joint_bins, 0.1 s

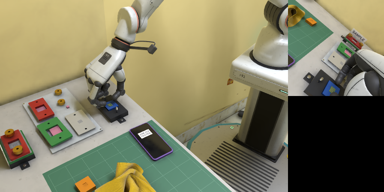R joints 42 32 106 57 26 -97, 584 -348 830, -1 0 -100, 99 -13 -1, 11, tips 24 44 154, 25 91 157, 9 62 105, -14 57 94, -30 56 84. Torso joints 503. Camera 1086 258 1449, -60 -53 -60, -66 75 0

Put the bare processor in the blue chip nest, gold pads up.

128 128 129 129 128 127 25 128 126 128 128 130 127 128 128 128 128 128 128 128 128 128 128
